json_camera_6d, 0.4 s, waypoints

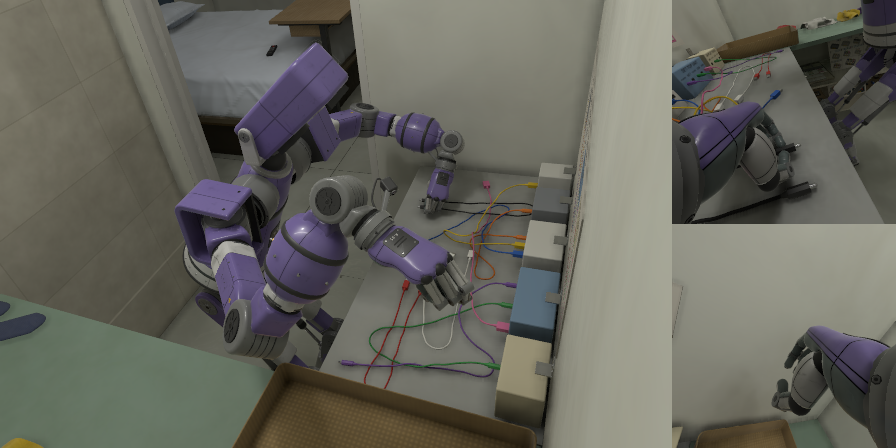R 167 112 737, 53 78 33, 48 6 -88, 10, tips 17 29 107, 18 65 108, 7 43 74, -10 41 66. L 282 -43 1614, -19 72 67, 19 -64 74, 0, tips 18 -35 106, 19 -56 107, 6 -44 69, -10 -41 61. Base. Camera 1015, -15 -77 -62
{"right": {"position": [0.167, 0.112, 0.737], "rotation": [0.705, -0.620, 0.343, 0.476, 0.056, -0.878], "gripper": 0.010, "thumb": [0.017, 0.029, 0.107], "index": [0.018, 0.065, 0.108], "middle": [0.007, 0.043, 0.074], "ring": [-0.010, 0.041, 0.066]}, "left": {"position": [0.282, -0.043, 1.614], "rotation": [-0.963, -0.270, 0.017, 0.192, -0.639, 0.744], "gripper": 0.000, "thumb": [0.018, -0.035, 0.106], "index": [0.019, -0.056, 0.107], "middle": [0.006, -0.044, 0.069], "ring": [-0.010, -0.041, 0.061]}, "base": [0.000, 0.000, 0.000]}

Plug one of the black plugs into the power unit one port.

{"right": {"position": [0.167, 0.112, 0.737], "rotation": [0.705, -0.621, 0.343, 0.476, 0.056, -0.878], "gripper": 0.010, "thumb": [0.017, 0.028, 0.106], "index": [0.017, 0.065, 0.108], "middle": [0.007, 0.043, 0.075], "ring": [-0.010, 0.041, 0.065]}, "left": {"position": [0.276, -0.072, 1.590], "rotation": [-0.963, -0.270, 0.018, 0.193, -0.639, 0.745], "gripper": 0.000, "thumb": [0.018, -0.038, 0.104], "index": [0.020, -0.053, 0.106], "middle": [0.006, -0.045, 0.065], "ring": [-0.010, -0.042, 0.058]}, "base": [0.000, 0.000, 0.000]}
